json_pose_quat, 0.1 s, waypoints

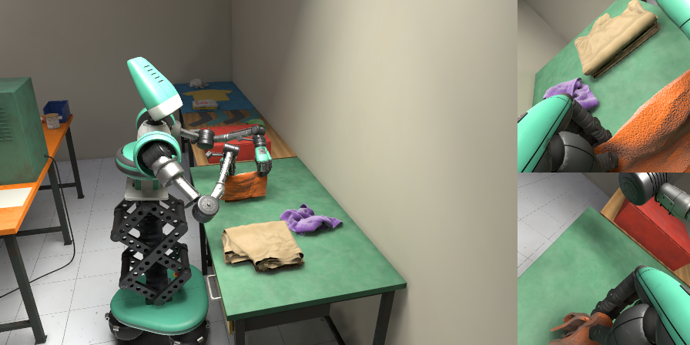R 353 -18 946, -1 2 -100, 0 100 2, 4, tips 15 33 125, 22 52 126, 4 52 127, -13 48 122, -28 49 109. L 533 -21 946, 0 -2 -100, 0 100 -2, 3, tips 15 -33 125, 22 -51 126, 3 -51 127, -13 -48 122, -28 -49 109. Base. Camera 77 -1810 1841, 22 87 -43, 97 -24 1
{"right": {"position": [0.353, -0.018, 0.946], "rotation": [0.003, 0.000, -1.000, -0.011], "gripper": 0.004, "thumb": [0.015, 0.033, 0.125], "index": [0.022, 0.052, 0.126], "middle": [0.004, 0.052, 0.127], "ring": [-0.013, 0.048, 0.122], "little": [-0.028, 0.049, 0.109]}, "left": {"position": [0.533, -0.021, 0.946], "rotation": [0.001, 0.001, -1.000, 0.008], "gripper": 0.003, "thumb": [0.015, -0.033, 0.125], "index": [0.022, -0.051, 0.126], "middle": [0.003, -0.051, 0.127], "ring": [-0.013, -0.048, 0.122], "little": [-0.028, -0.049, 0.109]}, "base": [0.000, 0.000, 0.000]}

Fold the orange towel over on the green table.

{"right": {"position": [0.351, -0.045, 0.931], "rotation": [0.003, -0.001, -1.000, -0.009], "gripper": 0.000, "thumb": [0.020, 0.073, 0.106], "index": [0.018, 0.028, 0.114], "middle": [0.005, 0.037, 0.119], "ring": [-0.013, 0.047, 0.121]}, "left": {"position": [0.532, -0.048, 0.931], "rotation": [0.000, 0.001, -1.000, 0.011], "gripper": 0.000, "thumb": [0.020, -0.075, 0.105], "index": [0.019, -0.028, 0.115], "middle": [0.005, -0.037, 0.119], "ring": [-0.013, -0.047, 0.121]}}
